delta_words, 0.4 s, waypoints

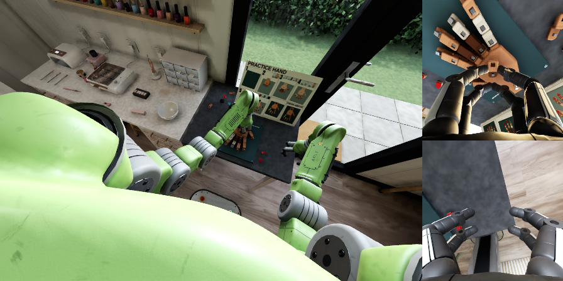R 426 700 249, 0 100 0, 77 0 -63, 56, tips 18 -36 137, 18 36 137, -18 36 136, -18 -36 137. L 191 725 439, 12 99 3, -30 1 96, 12, tips 18 14 146, 18 -14 146, -18 -6 145, -18 4 145. Base. Camera 790, 0 90 44, 100 0 0

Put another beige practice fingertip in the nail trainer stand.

R right 0 tipaway 0 close 19t500510493i500490494m500490494r500509493 L right 47 up 1 near 45 cw 51 close 12t500479490i500529484m500528483r500472482 B500500500
